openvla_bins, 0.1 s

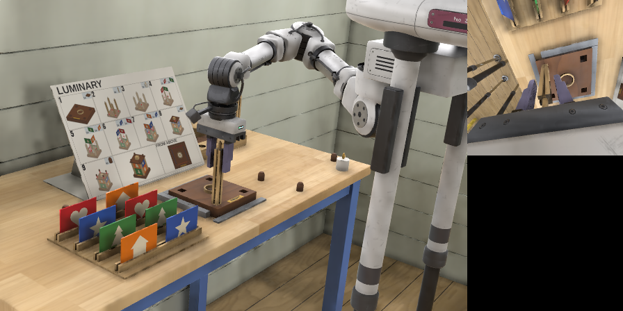R -35 21 1560, -7 94 33, -79 -26 56, 36. Base. Camera 1509, 7 -94 -33

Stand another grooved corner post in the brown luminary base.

128 122 126 128 128 128 83 128 128 128
